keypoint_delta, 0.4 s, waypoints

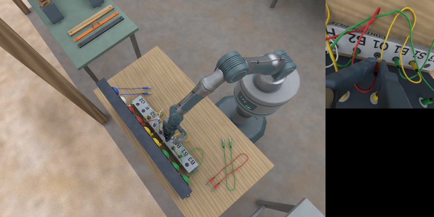R -85 1281 292, -24 92 -31, 61 -11 -78, 11. Base. Camera 1382, -9 93 36, 100 9 0

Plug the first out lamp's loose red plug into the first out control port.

R501511500506499491492502509 B500500500
